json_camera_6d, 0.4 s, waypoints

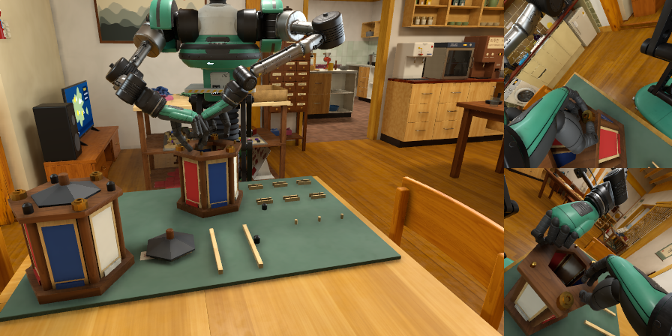R -163 -63 932, 24 89 37, 94 -31 12, 14, tips 15 32 124, 24 62 125, 6 62 125, -10 40 66, -21 39 60. L -122 -91 1066, 1 94 33, 99 3 -11, 10, tips 18 -29 106, 18 -65 108, 7 -44 64, -10 -41 57, -21 -41 51. Base. Camera 468, 0 -94 -34
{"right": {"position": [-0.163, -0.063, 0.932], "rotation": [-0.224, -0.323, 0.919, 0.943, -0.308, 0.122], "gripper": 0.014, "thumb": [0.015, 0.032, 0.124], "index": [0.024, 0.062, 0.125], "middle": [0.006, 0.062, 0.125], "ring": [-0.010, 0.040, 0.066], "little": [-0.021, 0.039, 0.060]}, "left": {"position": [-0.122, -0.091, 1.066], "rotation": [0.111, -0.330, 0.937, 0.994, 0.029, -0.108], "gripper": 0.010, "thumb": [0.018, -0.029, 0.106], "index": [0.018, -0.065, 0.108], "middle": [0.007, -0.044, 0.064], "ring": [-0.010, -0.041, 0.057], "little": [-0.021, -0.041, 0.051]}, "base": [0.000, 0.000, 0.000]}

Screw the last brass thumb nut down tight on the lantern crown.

{"right": {"position": [-0.164, -0.055, 0.935], "rotation": [-0.223, -0.328, 0.918, 0.944, -0.308, 0.120], "gripper": 0.026, "thumb": [0.014, 0.021, 0.126], "index": [0.024, 0.062, 0.126], "middle": [0.006, 0.062, 0.125], "ring": [-0.010, 0.041, 0.066], "little": [-0.021, 0.039, 0.060]}, "left": {"position": [-0.124, -0.090, 1.067], "rotation": [0.816, -0.195, 0.544, 0.578, 0.272, -0.770], "gripper": 0.000, "thumb": [0.018, -0.039, 0.103], "index": [0.020, -0.053, 0.103], "middle": [0.007, -0.045, 0.062], "ring": [-0.010, -0.043, 0.056], "little": [-0.021, -0.042, 0.051]}, "base": [0.000, 0.000, 0.000]}
